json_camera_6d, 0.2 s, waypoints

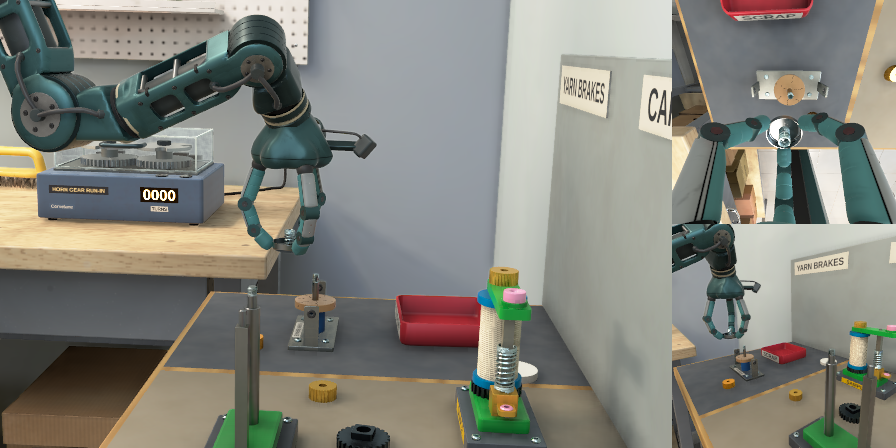R -58 18 1113, -3 98 20, -54 15 -83, 39, tips 0 -27 152, 24 14 152, -24 14 152. Camera 365, 3 -98 -20
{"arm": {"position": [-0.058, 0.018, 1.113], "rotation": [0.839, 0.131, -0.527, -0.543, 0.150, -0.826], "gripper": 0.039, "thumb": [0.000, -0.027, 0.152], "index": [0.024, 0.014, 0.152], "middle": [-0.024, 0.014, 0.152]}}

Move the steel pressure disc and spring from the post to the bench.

{"arm": {"position": [-0.077, 0.053, 1.125], "rotation": [0.842, 0.129, -0.523, -0.538, 0.152, -0.829], "gripper": 0.024, "thumb": [0.000, -0.017, 0.149], "index": [0.013, 0.007, 0.148], "middle": [-0.013, 0.007, 0.148]}}
